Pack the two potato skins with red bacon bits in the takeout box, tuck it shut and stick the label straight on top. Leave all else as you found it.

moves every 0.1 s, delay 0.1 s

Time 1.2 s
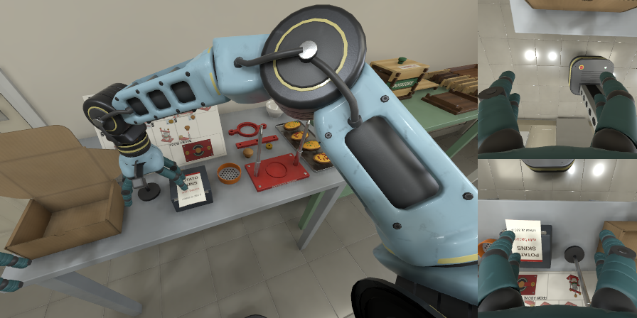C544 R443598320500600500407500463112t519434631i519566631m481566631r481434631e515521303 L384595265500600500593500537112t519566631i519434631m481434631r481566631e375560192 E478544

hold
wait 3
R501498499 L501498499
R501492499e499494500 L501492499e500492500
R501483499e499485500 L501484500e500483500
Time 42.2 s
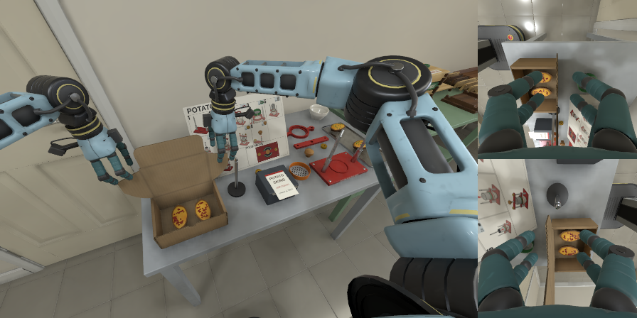C544 R483597360492600496537499407060t519462631i519538631m481538631r481462631e552537321 L417597335508600503463500593040t519528631i519472631m481472631r481528631e393544259 E478544

hold
hold
hold
R500500499
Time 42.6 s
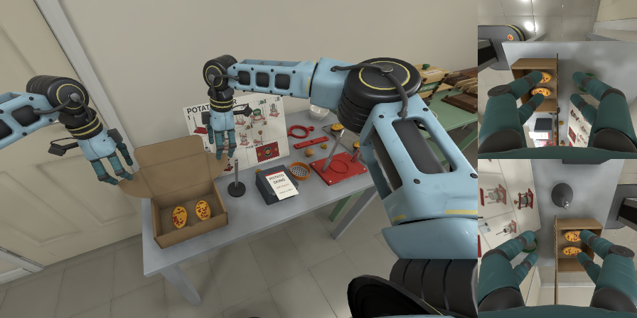C544 R482597361492600497537500407060t519462631i519538631m481538631r481462631e551537321 L417597335508600503463500593040t519528631i519472631m481472631r481528631e393544259 E478544

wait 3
R500499499
hold
hold
L500500498
hold
hold
R500500498
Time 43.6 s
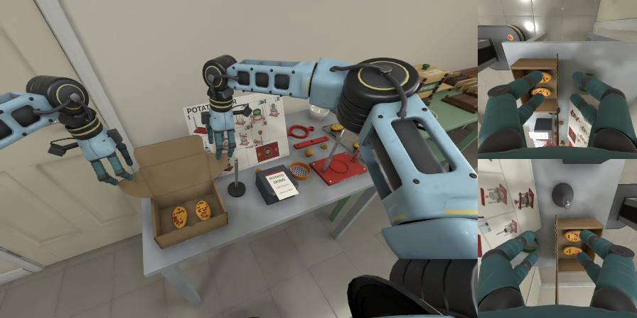C544 R482597361492600497536500407060t519462631i519538631m481538631r481462631e551537321 L417597335508600503463500593040t519528631i519472631m481472631r481528631e393545259 E478544

Re500513503
Re500524506 L500499499
Re500531507
Re499533506
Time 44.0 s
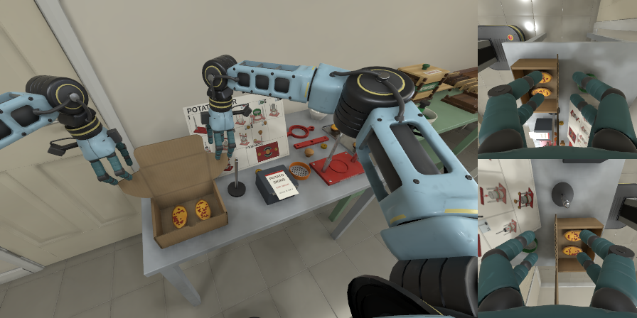C544 R482597361492600497537500407060t519462631i519538631m481538631r481462631e552543323 L416597335508600503463500593040t519528631i519472631m481472631r481528631e393544259 E478544

Rt500504500i500497500m500496500r500504500e498531504 Lt500497500i500504500m500503500r500497500
R500502499t500505500i500495500m500495500r500505500 L501502498t500495500i500505500m500505500r500495500e502498502
R500505498t500505500m500495500r500505500e495514502 L500505498t500495500i500505500m500505500
R498509498t500505500i500495500m500495500r500505500 L500509499t500495500i500505500m500505500r500495500
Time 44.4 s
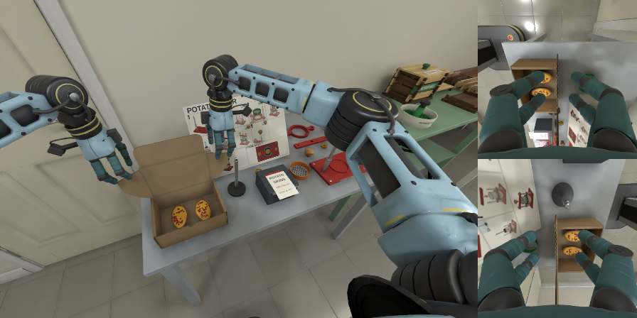C544 R482597361492600497536500407052t519466631i519535631m481534631r481466631e552551324 L416598335508600503463500593032t519524631i519476631m481476631r481524631e393544259 E478544

R497515498t500505500i500495500m500495500r500505500 L500514499t500495500i500505500m500505500r500496500
R496518498500499500500t500505500i500495500m500495500r500505500 L500518499t500495500i500505500m500505500r500496500
R496520498t500505500i500495500m500495500r500505500 L499521498t500495500i500505500m500505500r500496500
R496519497t500504500i500495500m500495500r500505500 L499520498t500495500i500505500m500505500r500496500
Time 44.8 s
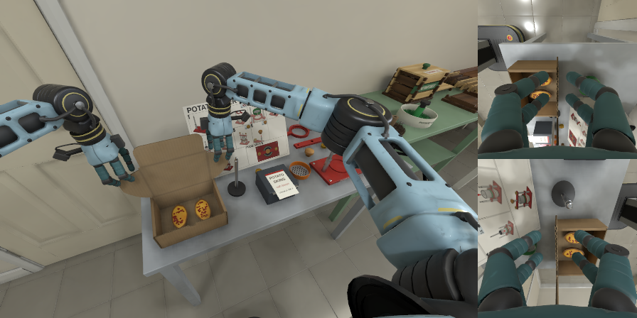C544 R480603361492600497537500407041t519472631i519529631m481529631r481471631e551554324 L416603335508600503463500593020t519518631i519482631m481481631r481520631e393546259 E478544

R497517497t500504500i500495500m500495500r500505500 L500516498t500495500i500505500m500505500r500496500
R498512498t500504500i500495500m500495500r500505500 L501511498t500495500i500505500m500505500r500496500
R499507499t500504500i500495500m500495500r500505500 L501507499t500495500i500505500m500505500r500496500
R500503499t500504500i500495500m500495500r500505500 L500503499500499500500t500495500i500505500m500505500r500496500
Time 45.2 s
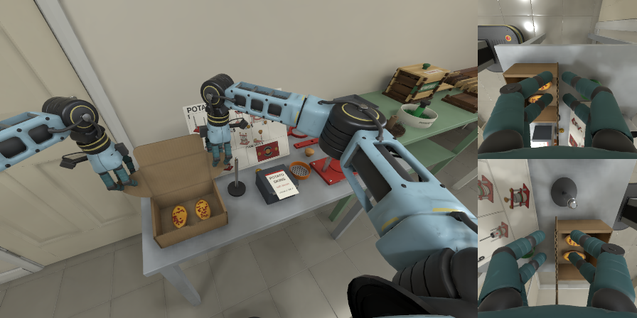C544 R479608361492600497537500407029t519478631i519523631m481522631r481477631e550556324 L416608335508600503463500593007t519511631i519488631m481488631r481514631e392548259 E478544

Rt500504500i500495500m500495500r500505500 Lt500495500i500505500m500505500r500496500
Rt500504500i500495500m500495500r500505500 Lt500495500i500505500m500505500r500496500
Rt500504500i500495500m500495500r500505500 Lt500495500i500505500m500505500r500501500
Rt500504500i500495500m500495500r500505500 Lt500499500i500501500m500501500r500501500
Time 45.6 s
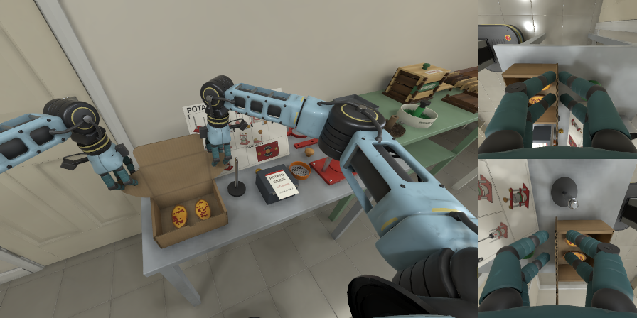C544 R479608361492600497537500407020t519482631i519518631m481517631r481482631e550556324 L416608335508600503462500593000t519507632i519491632m481491631r481511631e392548259 E478544

Rt500504500i500495500m500495500r500505500 Lt500495497i500508496m500507497r500494498
Rt500504500i500495500m500495500r500505500 Lt500491495i500515492m500513493r500486494
Rt500504500i500495500m500495500r500505500 Lt500487493i500520489m500518490r500481491
Rt500504500i500495500m500495500r500505500 Lr500485493
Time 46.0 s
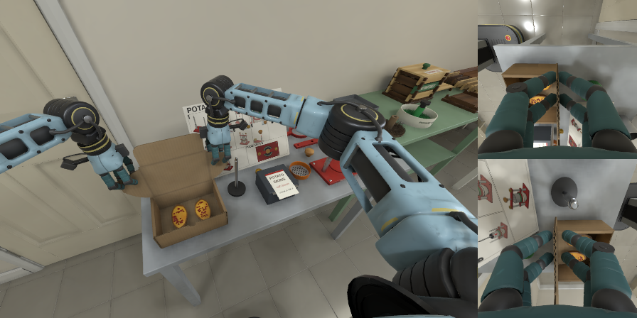C544 R479608361492600497537500407008t519487631i519512631m481511631r481488631e550556324 L416609335508600503462500593000t519507631i519493631m481494630r481508629e392548259 E478544

Rt500504500i500495500m500495500r500505500
Rt500504500i500495500m500495500r500505500
R501499498500501500500t500504500i500495500m500495500r500499500
R501500497500505500500t500504500i500496500m500499500 L501499497500495500500
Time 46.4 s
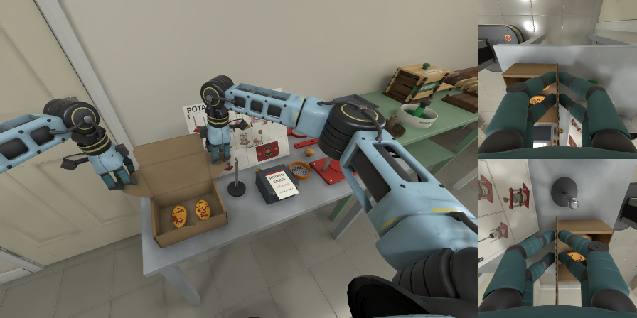C544 R479608360492600497536500407000t519491631i519508632m481507632r481490632e550556324 L416608335508600503462500593000t519506631i519493631m481494630r481508629e392548259 E478544

R502500495500512500500t500503499i500494497m500493497r500508497e503505500 L503499495500488500500e499500500
R502500491500521500500t500508496i500487493m500486493r500515494 L505499492500478500500e497495497
R502500488500530500500t500512493i500481489m500480489r500521490 L506499490500470500500
R501499486500535500500m500481489r500518491 L508499489500465500500
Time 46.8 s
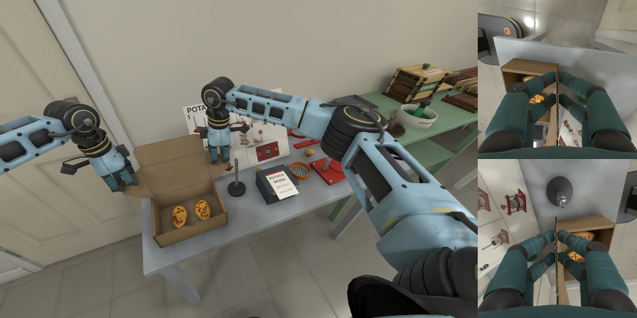C544 R480609358492600499515500401000t519492631i519506631m481506631r481492631e553557324 L417609333507600505443500582000t519507631i519493631m481494630r481507629e391547257 E478544

R500499485500538500500 L510499489500462500500
R498499485500539500500i500483491 L511499490500461500500
R497499485500540500500i500484491 L512499491500460500500
R495499486500540500500 L513499493500460500500
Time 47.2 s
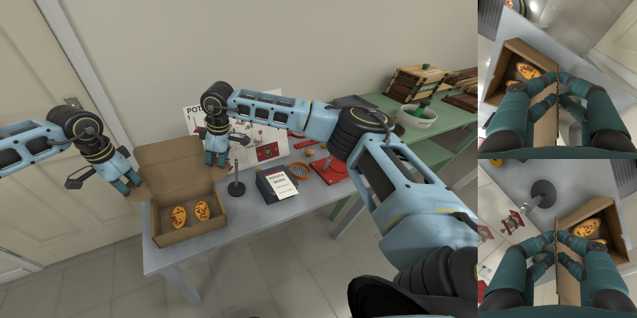C544 R479609354492600503469500405000t519492630i519505630m481506631r481493631e555557324 L421609330504600508412500547000t519507631i519493631m481494630r481508629e389546255 E478544

R494499487500540500500 L514499495500460499500
R492500488500539501500 L514499496501460499500
R491500488500539501500 L515499497501461500500
R491500487502538502500 L515500497503462500500
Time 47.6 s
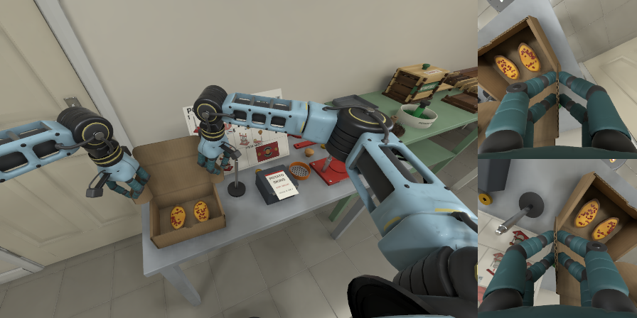C544 R476609349494600507424500435000t519492630i519505630m481506631r481493631e553557324 L426609329499600509400500495000t519507631i519493631m481494630r481508630e390544256 E478544

R492501486504536503500 L515501496505464501500
R495504484508529505500 L514504493510471502500
R499506483513521507500 L512506489514479503500e496491493
R503509482517512509500 L510508485518488505500
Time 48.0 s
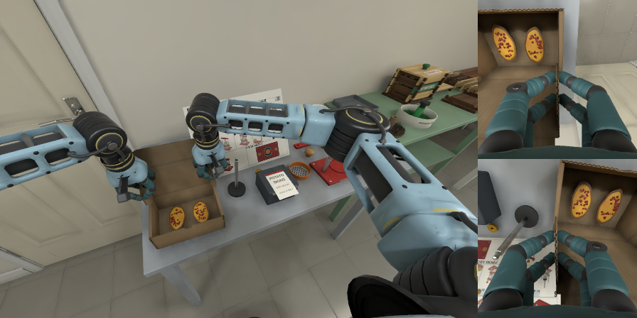C544 R475610345493598518408501462000t519492630i519505630m481506631r481492631e554558324 L430610327492598518407499464000t519507631i519493631m481494630r481508630e391542256 E478544

R505512482519505509500 L510511482519495506500e486511487
R506513483518501508500 L510512483519500507500e481554487
R506514485517499507500e517522496 L507512485518501507500e481579484
R505514487516498506500e514541492 L503512488517501507500m500514493e488584482
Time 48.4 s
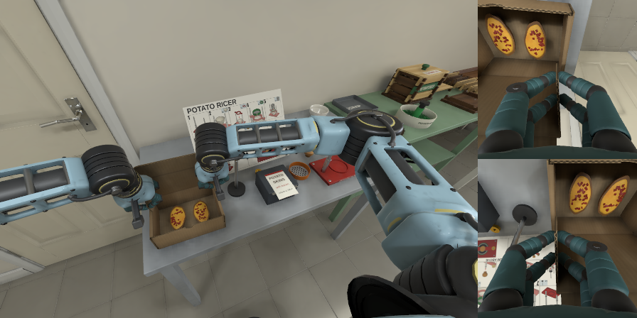C544 R476613341485590540406499466000t519492630i519505630m481506631r481492631e561561323 L433614322484591539408501461000t519507631i519493631m481495630r481509630e384554251 E478544

R506515488517497506500e514551488 L501512489517501508500e494570479
R507516489518497505500e513548486 L502512488517502509500e499554480
R506515491515497504500e511536488 L502511489515503508500e500537482
R504511494511497502500e507523491 L501508492510503506500e500523487
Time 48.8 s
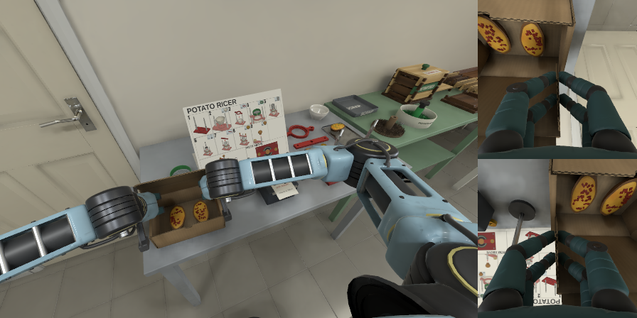C544 R478618337476578558407500462000t519492630i519506630m481506631r481492631e565576319 L433619319477578558407499464000t519507631i519493631m481494630r481508630e383575244 E478544

R502508497506498501500 L500504496505502503500
hold
L501500499501500501500
hold
